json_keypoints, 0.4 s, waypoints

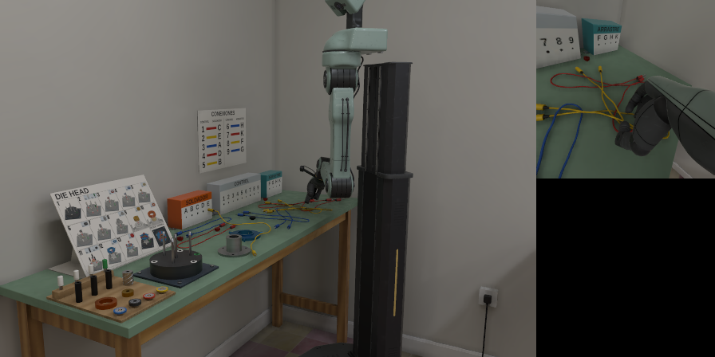R 37 -458 45, 31 -14 -94, -43 -90 -1, 11, tips 22 36 129, 23 77 131, 8 53 89, -13 49 79. Base. Camera 889 1741 586, -28 -94 -18, -96 29 0
{"arm": {"points": [-0.4, -440.9, 157.7, 43.3, -444.4, 44.9, 30.0, -471.9, 44.8], "thumb": [22.0, 35.5, 128.6], "index": [23.5, 77.3, 130.7], "middle": [8.0, 53.0, 89.2], "ring": [-13.3, 48.5, 79.5]}, "base": [0.0, 0.0, 0.000]}

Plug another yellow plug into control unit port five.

{"arm": {"points": [-0.2, -440.9, 157.7, 43.4, -444.4, 45.0, 30.1, -471.9, 44.8], "thumb": [22.1, 36.3, 128.5], "middle": [8.0, 53.0, 89.3], "ring": [-13.5, 48.7, 79.4]}, "base": [10.3, -0.9, -0.181]}
